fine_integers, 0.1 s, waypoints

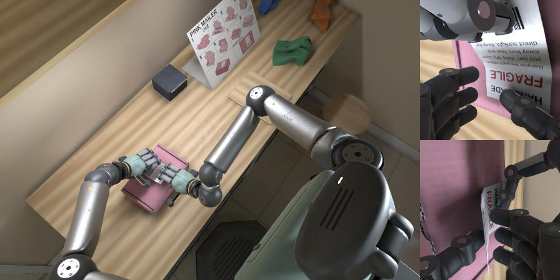R 511 15 936, 82 11 -57, 57 7 82, 8, tips 0 -13 144, 23 9 145, 0 12 147, -23 9 145. L 591 16 920, -5 -64 -76, 7 76 -65, 22, tips 0 19 144, 23 -20 146, 0 -20 146, -23 -20 146. Base. Camera 214 185 1999, 23 -33 -91, -75 -66 5
51102,1494,93559,15546,17569,9269,795,0,-1320,14444,2303,910,14496,0,1245,14676,-2303,916,14473,59094,1573,91998,-1309,-29277,10737,2157,0,1922,14410,2303,-1990,14634,0,-2004,14619,-2303,-1999,14645,0,0,0

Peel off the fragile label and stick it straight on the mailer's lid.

51141,1489,93541,15561,17596,9283,1877,0,-2064,14439,2303,1475,14652,0,1622,14689,-2303,1512,14618,59019,1666,91553,-1038,-29255,10722,3435,0,3347,14743,2303,-2024,14644,0,-2096,14628,-2303,-2014,14654,-2,12,8
